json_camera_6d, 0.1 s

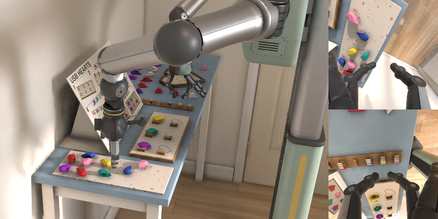R 60 -61 1948, -2 95 30, 97 8 -21, 19, tips 0 -19 145, 23 102 129, 0 17 146, -23 103 129. L -149 141 1398, -6 87 49, 18 49 -85, 33, tips 0 26 145, 23 -102 129, 0 -25 146, -23 -103 129. Base. Camera 1669, 5 -90 -44
{"right": {"position": [0.060, -0.061, 1.948], "rotation": [0.221, -0.290, 0.931, 0.975, 0.084, -0.206], "gripper": 0.019, "thumb": [0.000, -0.019, 0.145], "index": [0.023, 0.102, 0.129], "middle": [0.000, 0.017, 0.146], "ring": [-0.023, 0.103, 0.129]}, "left": {"position": [-0.149, 0.141, 1.398], "rotation": [0.982, -0.035, 0.187, 0.180, 0.488, -0.854], "gripper": 0.033, "thumb": [0.000, 0.026, 0.145], "index": [0.023, -0.102, 0.129], "middle": [0.000, -0.025, 0.146], "ring": [-0.023, -0.103, 0.129]}, "base": [0.000, 0.000, 0.000]}

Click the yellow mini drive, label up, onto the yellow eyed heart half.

{"right": {"position": [0.069, -0.061, 1.974], "rotation": [0.223, -0.293, 0.930, 0.975, 0.085, -0.207], "gripper": 0.019, "thumb": [0.000, -0.019, 0.144], "index": [0.023, 0.102, 0.129], "middle": [0.000, 0.017, 0.146], "ring": [-0.023, 0.103, 0.129]}, "left": {"position": [-0.149, 0.141, 1.399], "rotation": [0.982, -0.035, 0.187, 0.180, 0.487, -0.855], "gripper": 0.032, "thumb": [0.000, 0.026, 0.145], "index": [0.023, -0.102, 0.130], "middle": [0.000, -0.023, 0.146], "ring": [-0.023, -0.103, 0.129]}, "base": [0.000, 0.000, 0.000]}
